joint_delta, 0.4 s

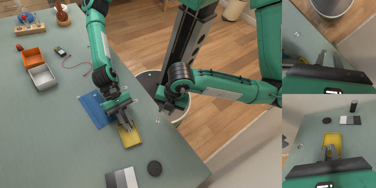R joints 44 4 -77 69 -102 32 -41, 552 233 22, 9 82 -57, 99 -11 0, 15. L joints 6 44 -27 122 43 -102 71, 405 292 56, -1 -1 -100, -49 87 0, 30. Torso joints 736. Camera 731 430 631, -43 -37 -82, -75 66 9

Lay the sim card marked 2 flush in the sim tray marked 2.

R498497500493505499491494
